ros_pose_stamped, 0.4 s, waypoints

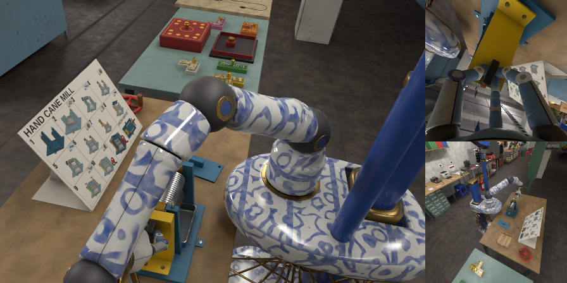R 380 263 174, -2 -79 -62, 100 -4 2, 8, tips 0 -23 147, 7 1 145, -5 1 145. Base. Camera 208 660 807, 9 -76 -65, -98 -18 8
pose: {position: {x: 0.3798, y: 0.2633, z: 0.1739}, orientation: {x: 0.653, y: 0.619, z: -0.310, w: 0.308}}
gripper: {position: 0.0076}
thumb: {thumb_x: 0.0000, thumb_y: -0.0232, thumb_z: 0.1474}
index: {index_x: 0.0069, index_y: 0.0005, index_z: 0.1445}
middle: {middle_x: -0.0052, middle_y: 0.0010, middle_z: 0.1446}
base: {forward: 0.0000, left: 0.0000, turn_left: 0.000}

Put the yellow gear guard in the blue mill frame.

pose: {position: {x: 0.3797, y: 0.2627, z: 0.1683}, orientation: {x: 0.652, y: 0.620, z: -0.310, w: 0.308}}
gripper: {position: 0.0104}
thumb: {thumb_x: 0.0000, thumb_y: 0.0045, thumb_z: 0.1333}
index: {index_x: -0.0046, index_y: -0.0174, index_z: 0.1311}
middle: {middle_x: 0.0052, middle_y: -0.0173, middle_z: 0.1319}
base: {forward: 0.0001, left: 0.0007, turn_left: 0.000}
